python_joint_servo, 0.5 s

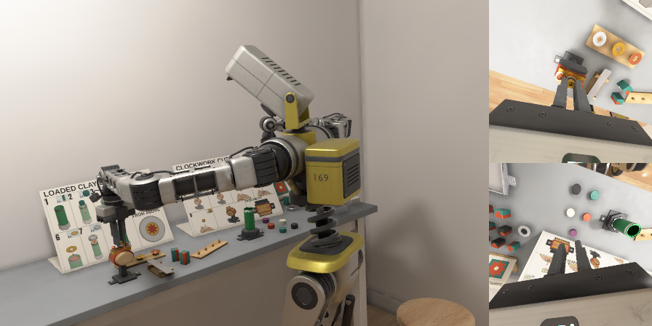R joints 85 81 -77 124 -86 97 35, 339 -331 195, 0 1 -100, -14 99 1, 19. L joints 81 48 -81 76 84 -91 -163, 527 315 132, 0 0 -100, -17 -98 0, 13. Torso joints 465. Base. Camera -629 1310 645, 54 -82 -20, -84 -54 -8
right.servo_j([1.478, 1.410, -1.341, 2.159, -1.502, 1.687, 0.614])
right.gripper.move(0.019)
left.servo_j([1.418, 0.838, -1.419, 1.326, 1.461, -1.581, -2.837])
left.gripper.move(0.013)
torso.move(0.465)
base.move(0.000, 0.000, 0.000)

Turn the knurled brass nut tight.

left.servo_j([1.414, 0.836, -1.419, 1.322, 1.459, -1.578, -2.821])
left.gripper.move(0.028)
